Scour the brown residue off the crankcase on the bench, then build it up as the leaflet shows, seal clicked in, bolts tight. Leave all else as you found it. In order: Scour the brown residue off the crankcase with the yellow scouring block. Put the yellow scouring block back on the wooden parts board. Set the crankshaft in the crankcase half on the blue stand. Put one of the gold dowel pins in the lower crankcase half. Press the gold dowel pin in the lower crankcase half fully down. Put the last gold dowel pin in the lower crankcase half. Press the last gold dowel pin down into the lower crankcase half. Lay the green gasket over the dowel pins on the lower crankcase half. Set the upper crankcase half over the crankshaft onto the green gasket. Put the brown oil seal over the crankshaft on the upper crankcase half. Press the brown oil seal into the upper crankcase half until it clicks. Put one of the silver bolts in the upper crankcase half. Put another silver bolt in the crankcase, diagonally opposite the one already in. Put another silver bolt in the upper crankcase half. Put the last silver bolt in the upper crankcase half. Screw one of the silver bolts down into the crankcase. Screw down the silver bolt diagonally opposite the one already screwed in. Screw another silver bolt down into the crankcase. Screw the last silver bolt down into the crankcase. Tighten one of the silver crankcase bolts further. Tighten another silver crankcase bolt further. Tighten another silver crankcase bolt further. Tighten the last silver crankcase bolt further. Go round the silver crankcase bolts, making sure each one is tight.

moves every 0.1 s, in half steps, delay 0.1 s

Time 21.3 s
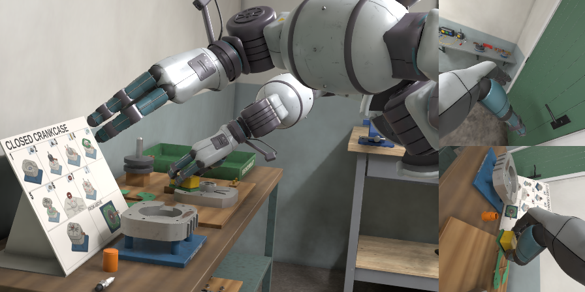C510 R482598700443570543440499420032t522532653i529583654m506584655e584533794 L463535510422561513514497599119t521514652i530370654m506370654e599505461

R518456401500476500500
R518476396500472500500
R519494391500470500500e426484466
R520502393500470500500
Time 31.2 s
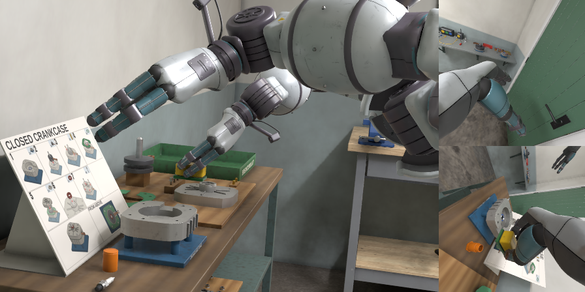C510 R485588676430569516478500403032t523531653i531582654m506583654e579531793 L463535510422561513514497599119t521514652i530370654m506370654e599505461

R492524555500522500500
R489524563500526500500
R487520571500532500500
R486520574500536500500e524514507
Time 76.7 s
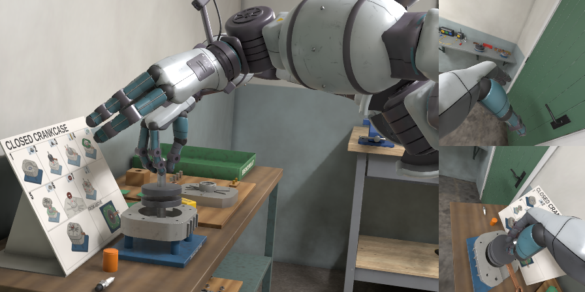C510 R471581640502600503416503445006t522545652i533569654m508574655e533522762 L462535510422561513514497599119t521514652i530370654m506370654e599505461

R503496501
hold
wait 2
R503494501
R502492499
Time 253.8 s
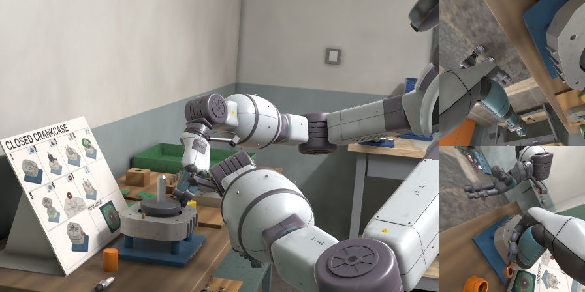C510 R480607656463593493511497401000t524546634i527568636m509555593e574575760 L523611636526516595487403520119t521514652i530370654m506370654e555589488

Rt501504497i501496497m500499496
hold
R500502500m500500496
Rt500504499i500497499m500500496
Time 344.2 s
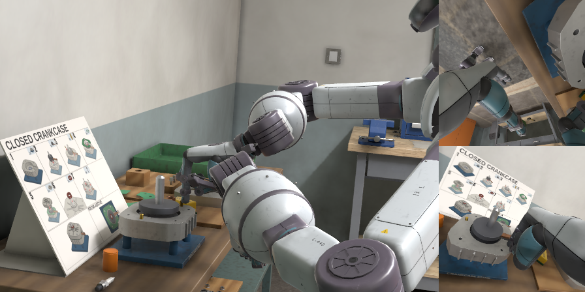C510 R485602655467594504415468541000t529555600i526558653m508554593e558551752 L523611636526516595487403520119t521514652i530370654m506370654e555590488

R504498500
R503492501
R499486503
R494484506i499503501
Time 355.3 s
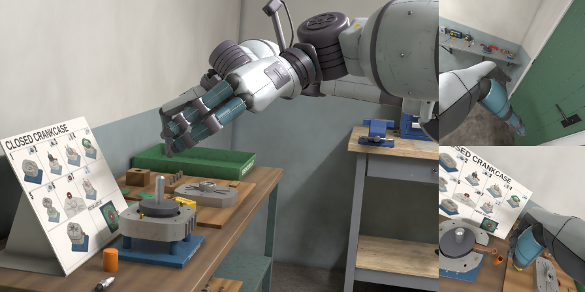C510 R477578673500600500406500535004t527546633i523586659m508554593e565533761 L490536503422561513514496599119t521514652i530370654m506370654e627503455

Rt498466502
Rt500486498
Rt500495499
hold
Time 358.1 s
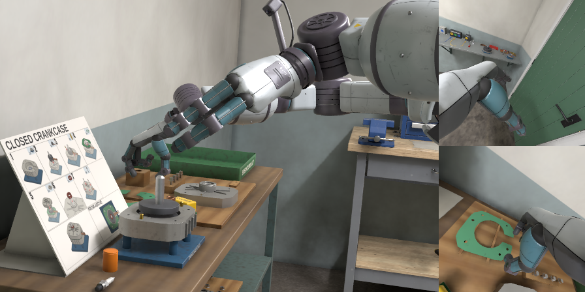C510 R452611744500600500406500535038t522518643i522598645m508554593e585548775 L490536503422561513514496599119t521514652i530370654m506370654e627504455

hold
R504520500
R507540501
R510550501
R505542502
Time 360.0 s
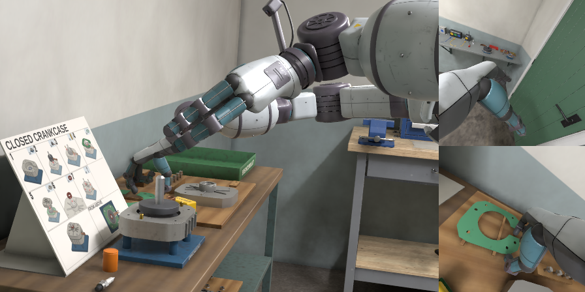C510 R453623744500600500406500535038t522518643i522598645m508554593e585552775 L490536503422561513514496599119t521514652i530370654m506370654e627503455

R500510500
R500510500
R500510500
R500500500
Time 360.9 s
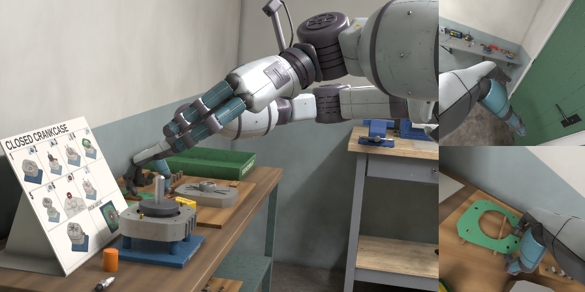C510 R453624744500600500406500535038t522518643i522598645m508554593e585553775 L490536503422561513514496599119t521514652i530370654m506370654e627503455

R500500500498500501500t501502498i501499498
Rt500503500i500498500
Rt501508499i501493499m500500497
Rt501512498i501488498m500499496
Rt500499500i500500499m500500501
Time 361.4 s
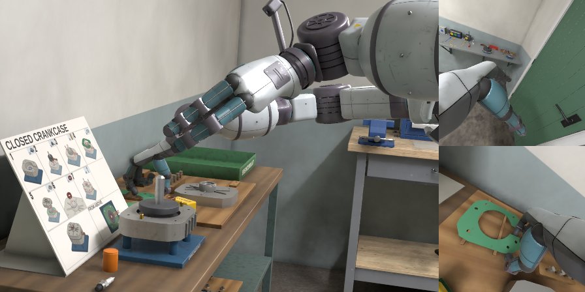C510 R453624744500600499406500535034t522521643i523595644m508555592e586553775 L490536503422561513514496599119t521514652i530370654m506370654e627503455

Rt500499500i500501500m500500501
Rt500498500i500503500m500500499
Rm500500497
Rt501497498i500503499m500500502
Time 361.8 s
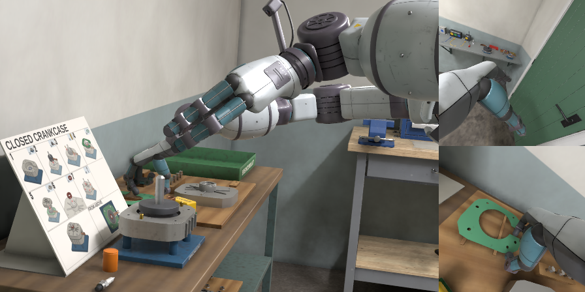C510 R453624744500600499406500535031t523523642i523593643m508554591e586553775 L490536503422561513514496599119t521514652i530370654m506370654e627503455

Rt501498496i500503498
R500504500t500500499i499501500m500500503
R500506500t500504498i500496499m500500498
Rt500500498i500499498m500501500
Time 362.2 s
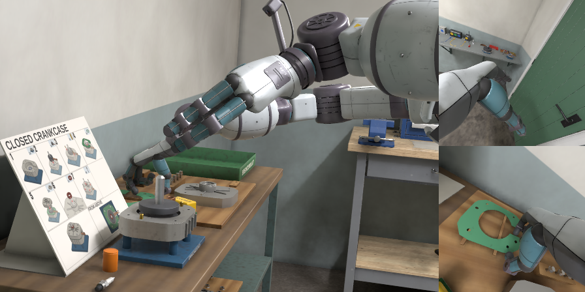C510 R453624744500600500406500535033t524521639i523595641m508554593e586553775 L490536503422561513514496599119t521514652i530370654m506370654e627503455

Rt500502499i500498499
Rt500502500i500499500m500500499
Rt500503500i500498500m500499497
Rm500499496
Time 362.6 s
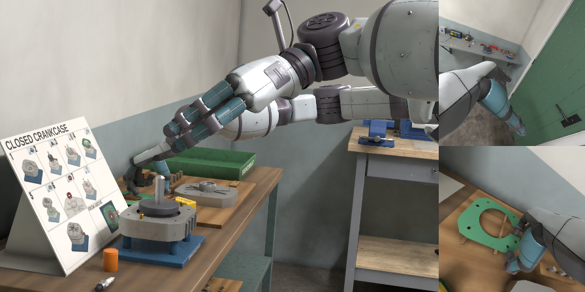C510 R453625744500600499406500535030t523524638i523593641m508555592e586554775 L490536503422561513514496599119t521514652i530370654m506370654e627503455

R500502500m500500497
R500506500i500499499
R500508500t500500499
hold
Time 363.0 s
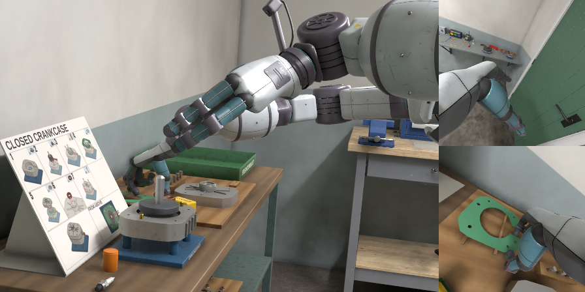C510 R453625744500600500406500535028t523525638i524592640m509554588e586554775 L490536503422561513514496599119t521514652i530370654m506370654e627503455

Rt500501499
Ri500499499m500500499
hold
Rt501501499
R500506500
R500508500i500498499
hold
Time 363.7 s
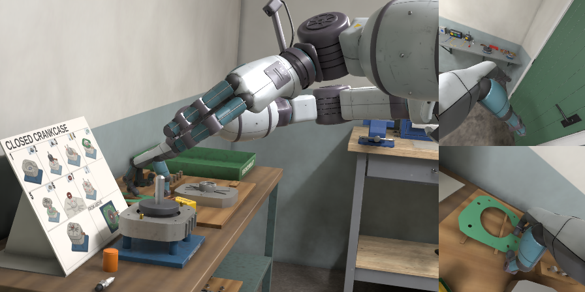C510 R453626744500600499406500535028t523525636i524592639m509554587e585554775 L490536503422561513514496599119t521514652i530370654m506370654e627503455

hold
R500502500
R500498500
R500494500
R500490500
R500488500t500502499
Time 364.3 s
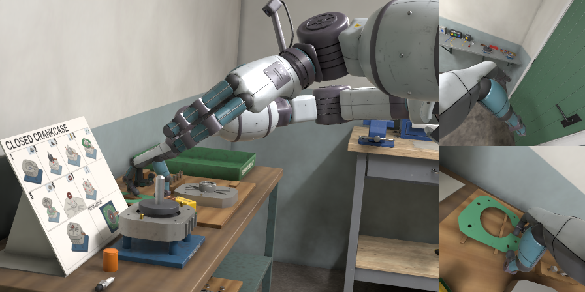C510 R453626744500600499406500535029t524524636i524592638m509554587e586554775 L490536503422561513514496599119t521514652i530370654m506370654e627503455

R500486500
R500488500
R500488500
R500488500
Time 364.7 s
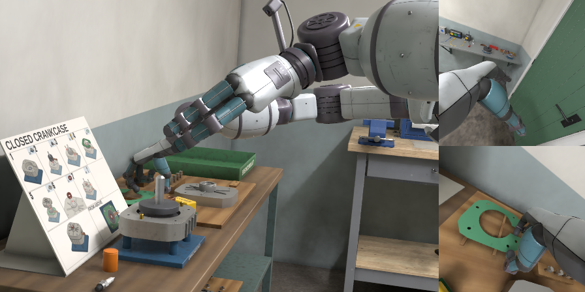C510 R453623744500600500406500535028t524525635i524592639m509554587e586553775 L490536503422561513514496599119t521514652i530370654m506370654e627503455

R500482500
R500476500
R500468500
R500466500e499482503
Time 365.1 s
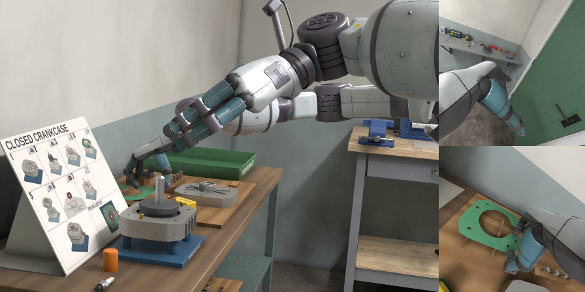C510 R453620744500600500406500535028t524525635i524592639m509554587e586552776 L490536503422561513514496599119t521514652i530370654m506370654e627503455

R500470500e499482503
R500480500
hold
hold
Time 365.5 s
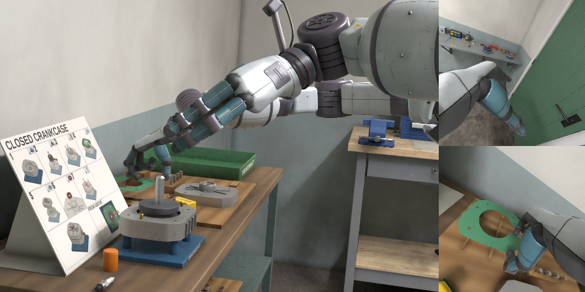C510 R453614744500600500406500535028t524525635i524592639m509554587e586549776 L490536503422561513514496599119t521514652i530370654m506370654e627503455

hold
R500478500
R502452495
R508428477
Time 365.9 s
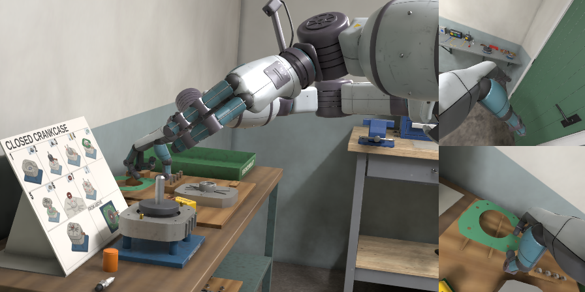C510 R453613744500600500406500535028t524525635i524592639m509554587e586549776 L490536503422561513514497599119t521514652i530370654m506370654e627503455

R516422455e499468503
R521416438e496464500
R524414427501498502500e492464498
R527420416e491468496
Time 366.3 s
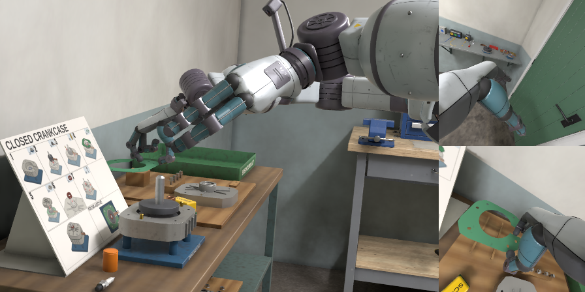C510 R455600738499600499406500535028t524525635i524592639m509554587e586543777 L490536503422561513514497599119t521514652i530370654m506370654e627503455

R531432407e483474491
R533444399e476478486
R536462393500498500500e472484483
R536476388e469488481
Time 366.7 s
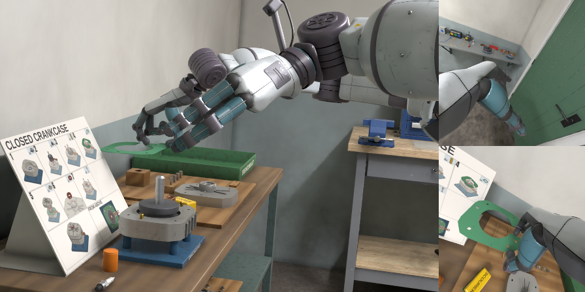C510 R461584721498600500406498535028t524525635i524592639m509554587e583537775 L490536503422561513514497599119t521514652i530370654m506370654e626503455

R538488387500498500500e464494477
R537494386500498500500e458496471
R537498386500498500500e454498466
R537502386501498502500e452498463
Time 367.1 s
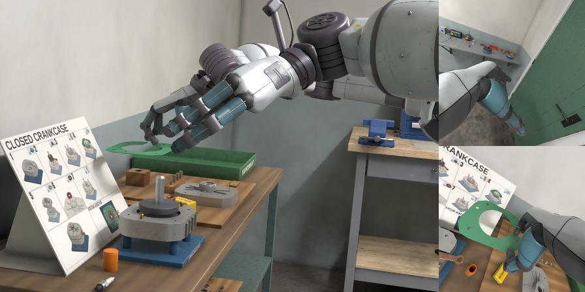C510 R470580696497600500406497533028t524525635i524592639m509554587e576536771 L490536503422561513514497599119t521514652i530370654m506370654e626503455

R539506385e451502461
R538502387498496501500e450500455
R536508393e448502451
R532508405500498500500e449502450
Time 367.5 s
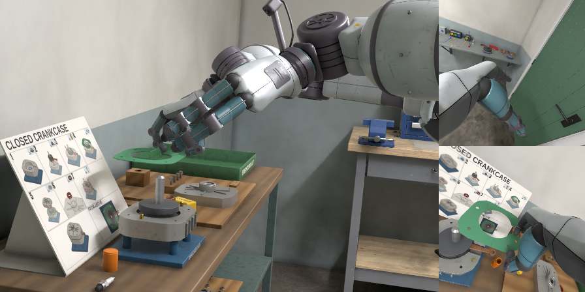C510 R477580673495600500405495532028t524525635i524592639m509554587e566536762 L490536503422561513514497599119t521514652i530370654m506370654e626503455

R526506419e454502455
R521504438e466500464
R516504459
R507498480
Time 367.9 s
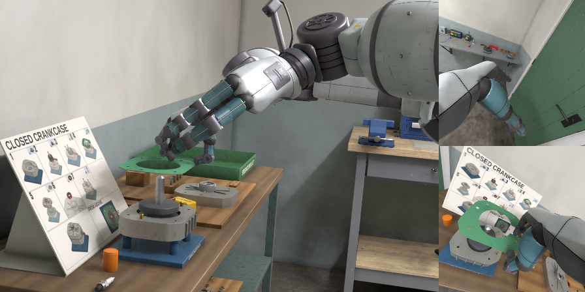C510 R483582656495600501405495531028t524525635i524592639m509554587e557536753 L490536503422561513514496599119t521514652i530370654m506370654e626504455

hold
hold
hold
hold
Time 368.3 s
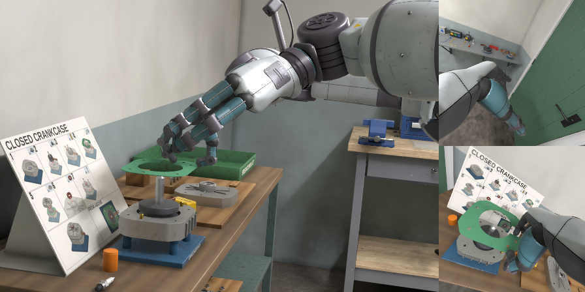C510 R484582653495600501405495531028t524525635i524592639m509554587e555536751 L490536503422561513514497599119t521514652i530370654m506370654e626503455

R502514499499498503500
R503526498
R504538500
R502538499
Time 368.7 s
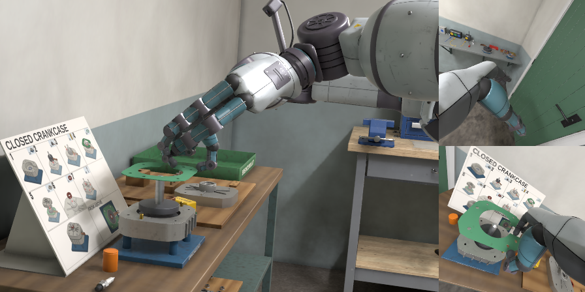C510 R484585653494600500405494530028t524525635i524592639m509554587e556538752 L490536503422561513514496599119t521514652i530370654m506370654e626503455

R500542500e503520505
R499542498e502518503
R500540500e503520501
R500530500e503516501
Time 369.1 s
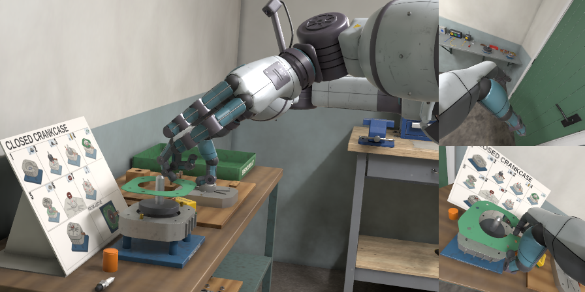C510 R484593653494600500405495530028t524525635i524592639m509554587e556542752 L490536503422561513514496599119t521514652i530370654m506370654e626504455

R500518500
hold
hold
hold
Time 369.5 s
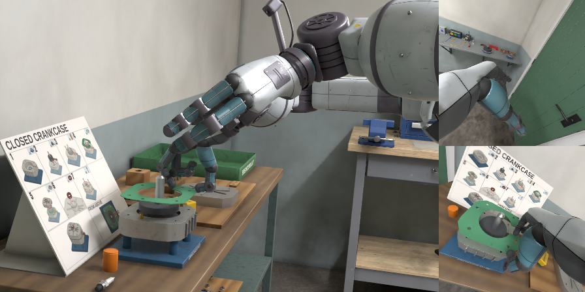C510 R484597653494600500405494530028t524525635i524592639m509554587e556544752 L490536503422561513514496599119t521514652i530370654m506370654e626503455

hold
R503510501
R503522501498500501500
R503528501
R500524500
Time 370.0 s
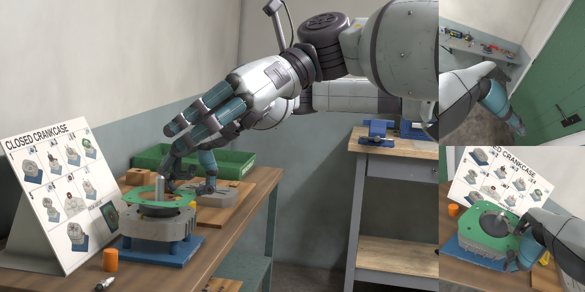C510 R484599653494600500405494531028t524525635i524592639m509554587e557546752 L490536503422561513514496599119t521514652i530370654m506370654e626503455

R500522500
R500522500
R500518500
R498512501e500500500
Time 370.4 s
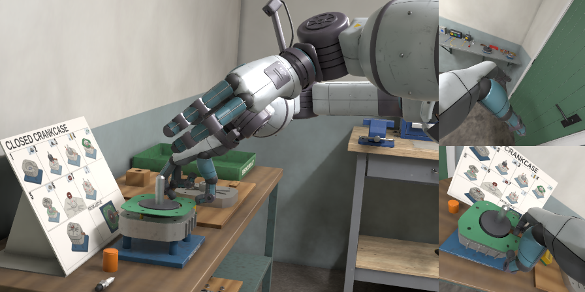C510 R484604653494600500405494530028t524525635i524592639m509554587e557549752 L490536503422561513514496599119t521514652i530370654m506370654e626503455

R500510500
R500508500
hold
R500502500
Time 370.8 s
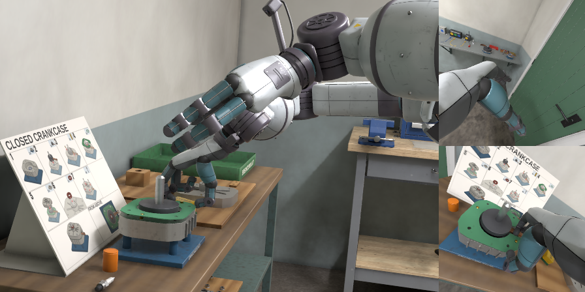C510 R484606653494600500405494531028t524525635i524592639m509554587e557549752 L490536503422561513514496599119t521514652i530370654m506370654e626503455

hold
hold
Rt500501500i501498498
R500498500i500498499
Ri500499500
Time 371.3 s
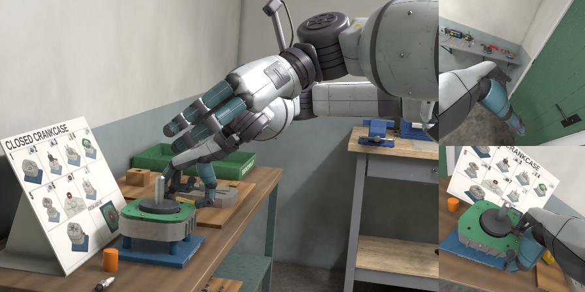C510 R484606653494600500405494531028t524525635i524592638m509554587e557550752 L490536503422561513514496599119t521514652i530370654m506370654e626503455

R500496500t499500500i500500501
R500496500t500499501i500501502
R500494500t500500501i500500501
R500494500t500499501i500500501
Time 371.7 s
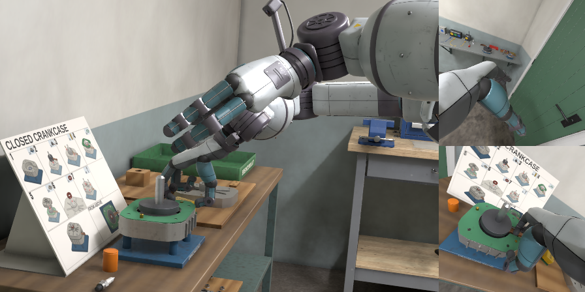C510 R484605653494600499405494531029t523524636i524593640m509554587e557549752 L490536503422561513514496599119t521514652i530370654m506370654e626503455

R500494500t498498505i499502504
R500492500t497496508i498504507
R500486500
R500474500t498496505i499502503m500500503
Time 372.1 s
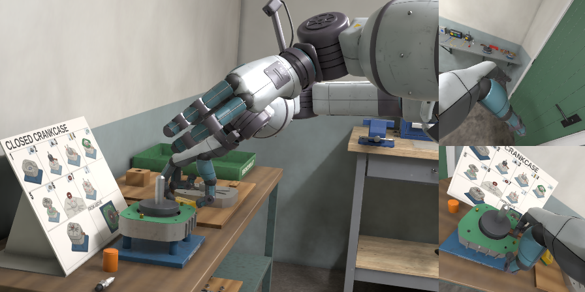C510 R484604653494600499405494531034t521521642i522596645m509554587e557549752 L490536503422561513514496599119t521514652i530370654m506370654e626503455

R500460500i500502500m500500504
R500444500t500498501m500500504e497466502
R500434500t502498500m500500503e496458500
R500434500e496460497
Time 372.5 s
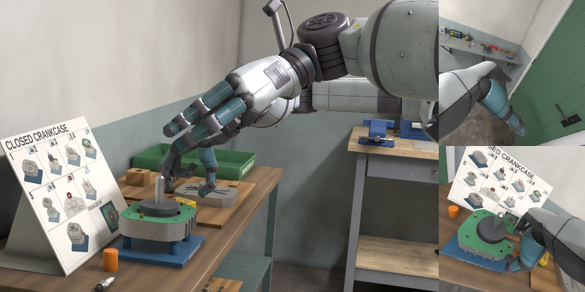C510 R484595653494600499405494530038t520518645i522598646m509554591e557545752 L490536503422561513514496599119t521514652i530370654m506370654e627503455

R500440500e497468499
R500454500
R500470500
R500480500
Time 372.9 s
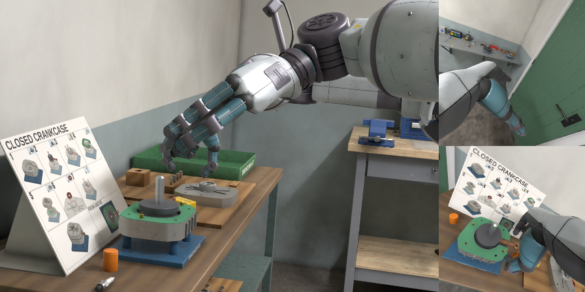C510 R484584653494600499405494531039t522517645i522599646m508554592e556538752 L490536503422561513514496599119t521514652i530370654m506370654e626504455

R500494500
hold
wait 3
Rt500497502i500505503m500500505
Rt502489506i503515508m499503525
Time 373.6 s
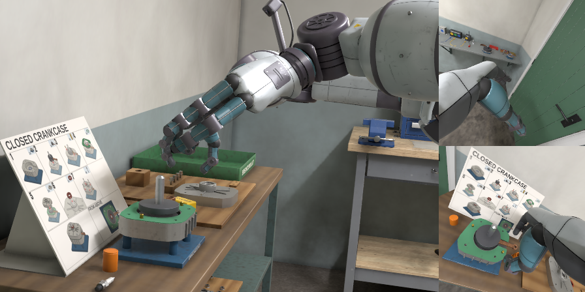C510 R484582653494600499405494531039t522517645i522599646m508554593e556537752 L490536503422561513514496599119t521514652i530370654m506370654e627504455

Rt500479507i506522508m498529550
Rt498475505i507524504m500566554
Rt496481501i507512501m502564535
Rt500490499i506506499m502543511
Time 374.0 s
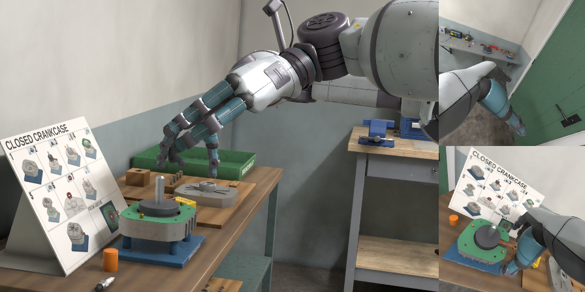C510 R484583653494600499405494531098t521493653i528626654m507596651e556537752 L490536503422561513514496599119t521514652i530370654m506370654e627504455

Rt501496499i504502499m501522500
hold
Ri501502500
R501500502500498500500t500507501i500495501m500497500
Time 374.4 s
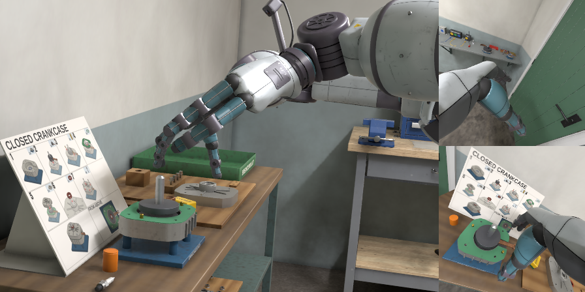C510 R484582653494600499405494531119t522486652i533629653m509629654e556537752 L490536503422561513514496599119t521514652i530370654m506370654e627504455

R501498511500492500500t500511501i500490501m500492500
R503498521501486502500t500513501i500488501m500489500
R503496537501478502500t500511500i500492499m500489500
R506496547502472499500t500511500i500493499m500489500e555494554
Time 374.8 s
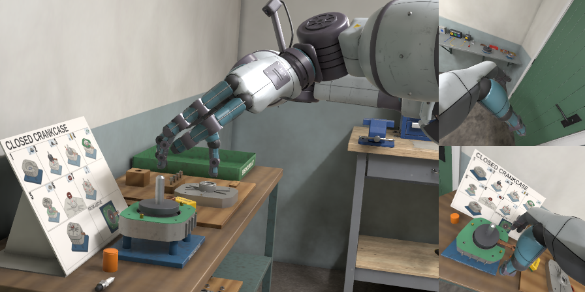C510 R485582655493600500403493524101t522498653i533618655m509621654e559537755 L490536503422561514514496599119t521514652i530370654m506370654e627504455

R505494559501466497500t499511500i500492499m500489500e566494562
R505492563500462500500t500511500i500490500m500489500e574496564
R508498569500462500500t500507500i500490500m500489500e584504568
R508490571500462500500t500505500i500494500m500489500
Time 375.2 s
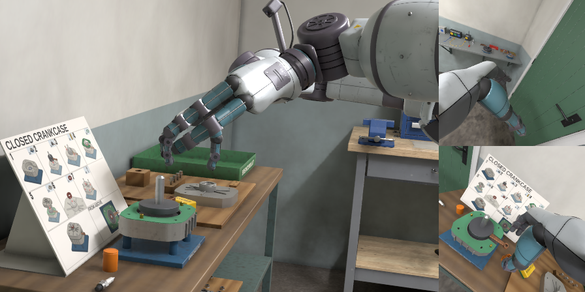C510 R486581667494600500400494500076t521511653i533608654m509607654e571537767 L490536503422561514514496599119t521514652i530370654m506370654e627504455

R507494574499462498500t500504500i500495500m500495500
R508496571499460498500i500495500m500496500
R505498563500460500500t500499500i500499500m501500500
R504498553502462499500t500504500i500498500m500497500
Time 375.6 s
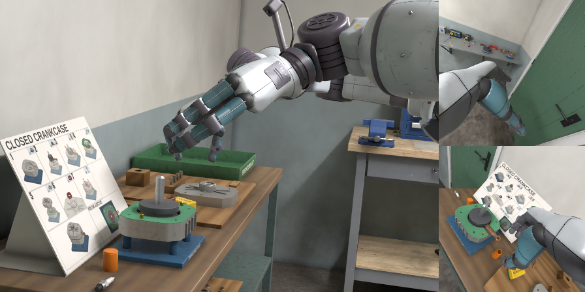C510 R488580681495600499404495472064t522516653i533600654m509599654e587537777 L490536503422561514514496599119t521514652i530370654m506370654e627503455

R503498546502462499500t500501500m500499500e538496520
R503498546501462497500t500503500e535496517
R505498550499462498500t500510500i500494500m500495500e534500516
R506498552500462500500t500501500i500499500m500500501
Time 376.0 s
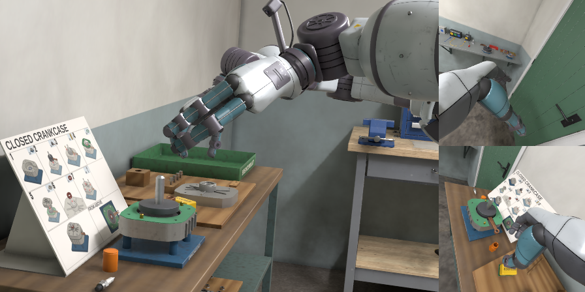C510 R488580691496600499415496448061t522517653i533599654m509598654e596537782 L490536503422561514514496599119t521514652i530370654m506370654e627503455

R504500557502462499500m500501500
R505500559502460499500
R505502559501460497500
R504502557502462499500
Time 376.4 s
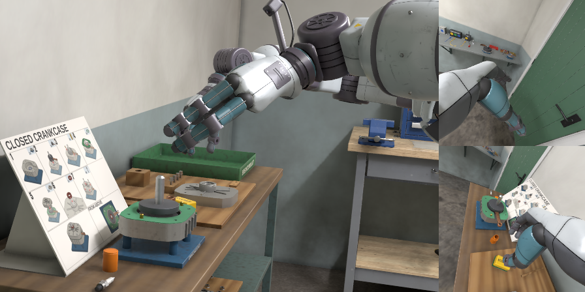C510 R490579703497600498432496426059t521519653i533598654m509598654e601538784 L490536503422561513514496599119t521514652i530370654m506370654e627503455

R505504554502462499500e500504500
R504506553502460499500
R505508550502460499500
R504510548502460499500
